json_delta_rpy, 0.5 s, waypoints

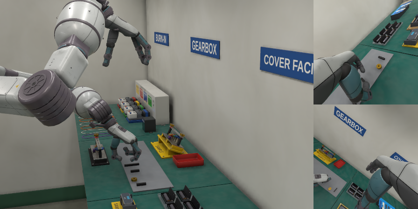R 630 -289 538, 0 0 -100, 100 0 0, 119, tips 21 -14 152, 30 130 154, 6 130 155. L 676 -59 69, 1 -4 -100, -84 53 -3, 20, tips 24 -30 133, 25 -87 135, 9 -54 93. Base. Camera 266 -1655 691, 32 92 -22, 94 -34 -2

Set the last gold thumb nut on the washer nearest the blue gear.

{"right": {"position": {"x": -0.2, "y": 0.0, "z": 0.4}, "rotation": {"roll": 0.1, "pitch": 0.0, "yaw": 0.0}}, "left": {"position": {"x": 11.7, "y": -82.0, "z": -15.7}, "rotation": {"roll": -0.3, "pitch": -0.3, "yaw": -1.1}, "grip": 0.18, "thumb": {"thumb_x": 0.5, "thumb_y": 0.7, "thumb_z": 0.1}, "index": {"index_x": 0.0, "index_y": 0.7, "index_z": 0.0}, "middle": {"middle_x": 0.0, "middle_y": 0.0, "middle_z": 0.1}}, "base": {"forward": -0.1, "left": 0.0, "turn_left": 0.0}}
